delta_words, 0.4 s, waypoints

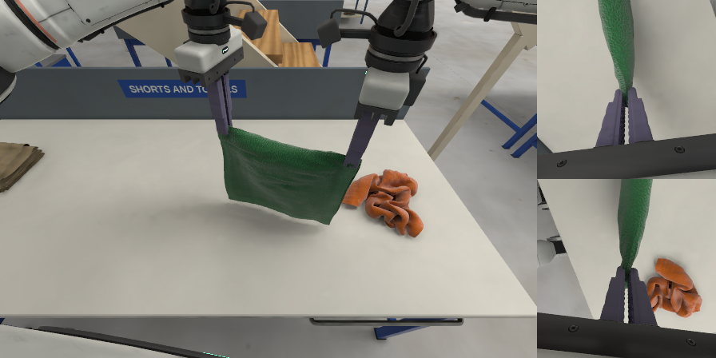R 155 276 293, 0 100 0, 39 -1 92, 6. L -94 277 393, -2 100 0, -38 0 -93, 6. Base. Head 9 49. Camera 1360, 0 75 66, 100 0 0

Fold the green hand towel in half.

R left 54 up 3 near 58 cw 17 open 1 L left 12 up 3 away 13 tipaway 1 cw 17 tipleft 2 open 1 B500500500
